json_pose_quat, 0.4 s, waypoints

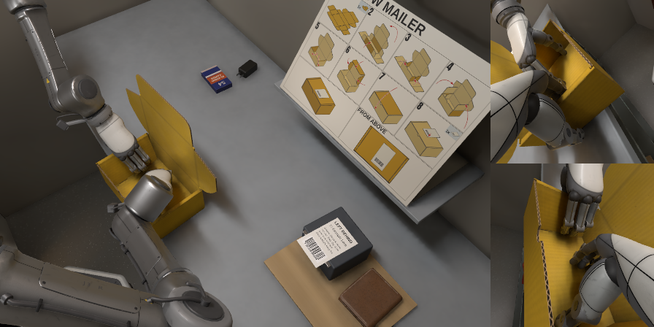R 442 -43 807, -2 2 -100, 50 87 1, 86, tips 10 -1 133, 25 101 136, 6 102 134, -11 103 131. L 446 111 818, 24 9 -97, -10 99 7, 37, tips 15 -30 134, 25 -84 135, 6 -82 136, -12 -78 131. Base. Camera 312 -652 1772, 32 49 -81, 82 -57 -2
{"right": {"position": [0.442, -0.043, 0.807], "rotation": [0.013, -0.257, -0.966, -0.008], "gripper": 0.086, "thumb": [0.010, -0.001, 0.133], "index": [0.025, 0.101, 0.136], "middle": [0.006, 0.102, 0.134], "ring": [-0.011, 0.103, 0.131]}, "left": {"position": [0.446, 0.111, 0.818], "rotation": [0.125, -0.045, 0.990, 0.039], "gripper": 0.037, "thumb": [0.015, -0.030, 0.134], "index": [0.025, -0.084, 0.135], "middle": [0.006, -0.082, 0.136], "ring": [-0.012, -0.078, 0.131]}, "base": [0.000, 0.000, 0.000]}

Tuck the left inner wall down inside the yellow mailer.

{"right": {"position": [0.440, -0.046, 0.797], "rotation": [0.017, -0.257, -0.966, -0.004], "gripper": 0.085, "thumb": [0.010, 0.001, 0.134], "index": [0.025, 0.102, 0.136], "middle": [0.006, 0.102, 0.135]}, "left": {"position": [0.447, 0.113, 0.818], "rotation": [0.132, -0.047, 0.990, 0.029], "gripper": 0.032, "thumb": [0.016, -0.035, 0.134], "middle": [0.006, -0.081, 0.136]}}
